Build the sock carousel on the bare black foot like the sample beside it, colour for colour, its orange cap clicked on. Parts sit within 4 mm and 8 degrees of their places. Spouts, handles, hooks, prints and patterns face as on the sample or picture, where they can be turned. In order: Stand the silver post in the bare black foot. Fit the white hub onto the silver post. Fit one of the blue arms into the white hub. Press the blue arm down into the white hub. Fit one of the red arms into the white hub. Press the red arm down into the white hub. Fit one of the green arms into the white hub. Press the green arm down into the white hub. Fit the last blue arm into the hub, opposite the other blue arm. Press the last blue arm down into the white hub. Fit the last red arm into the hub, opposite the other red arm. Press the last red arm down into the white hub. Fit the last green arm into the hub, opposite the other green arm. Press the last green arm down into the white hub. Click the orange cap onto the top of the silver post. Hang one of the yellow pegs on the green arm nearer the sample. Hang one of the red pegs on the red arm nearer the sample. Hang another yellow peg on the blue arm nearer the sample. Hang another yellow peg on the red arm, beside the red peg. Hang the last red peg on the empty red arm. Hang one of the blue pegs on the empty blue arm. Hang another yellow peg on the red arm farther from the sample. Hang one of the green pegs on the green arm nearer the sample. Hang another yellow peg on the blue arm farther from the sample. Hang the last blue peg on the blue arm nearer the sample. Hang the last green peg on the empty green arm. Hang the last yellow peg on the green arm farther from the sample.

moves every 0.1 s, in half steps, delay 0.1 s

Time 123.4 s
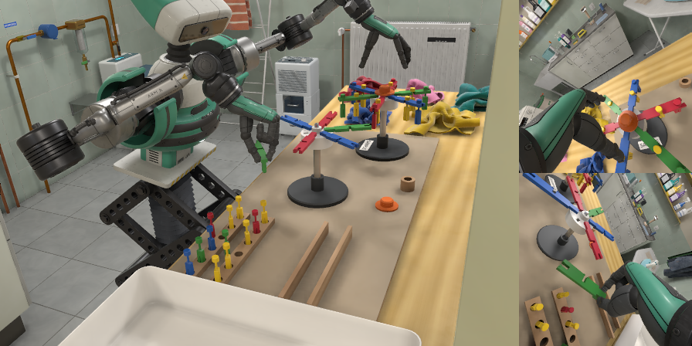C526 R494609494504598479598501522002t516534624i516558626m507545563r490542556l478542551e393589470 L580593601500600500403500525096t515512623i521394624m504394625r487393622l472396602e524582676

R516484542502462500500
R516484540502462500500
R516486540502462500500
R516488540502462500500e523474498
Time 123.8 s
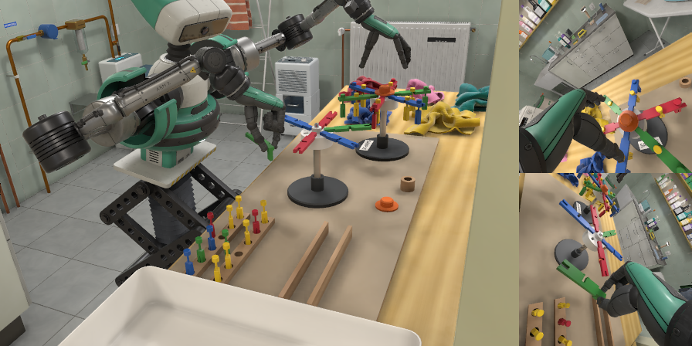C526 R497606503509598482587501549002t516534624i516558626m507545563r490542556l478542551e398584469 L580593601500600500403500525096t515512623i521394624m504394625r487393622l472396602e524582676

R518486540502462500500e527472499
R518486540502462500500e531472500
R521490539502462500500e535474501
R523488537502462500500
